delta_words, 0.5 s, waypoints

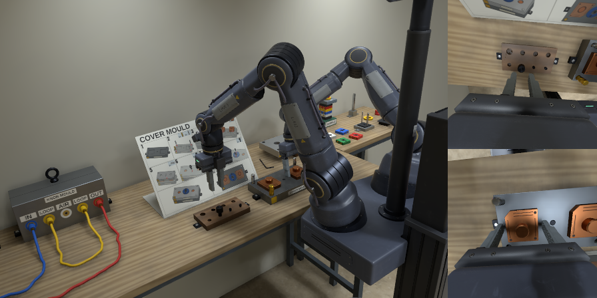R 234 683 1276, 10 98 -14, -84 0 -55, 83. L -68 599 1050, 0 100 0, 84 0 55, 25. Base. Camera 732, -3 41 91, 100 7 0

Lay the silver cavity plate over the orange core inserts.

R right 3 up 32 away 6 cw 1 close 26 L right 18 down 2 away 25 open 32 B500500500
